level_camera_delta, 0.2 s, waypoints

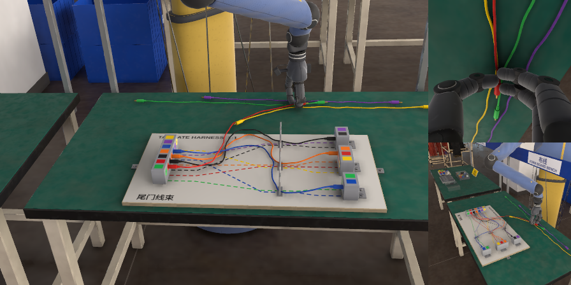R 247 871 1653, 0 100 0, -12 0 99, 0, tips 0 -13 159, 15 5 159, -15 10 160. Base. Camera 882, -3 52 85, 100 6 0

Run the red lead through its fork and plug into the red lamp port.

R500482500500500500500t500510495i500495498m500491496 B500500500
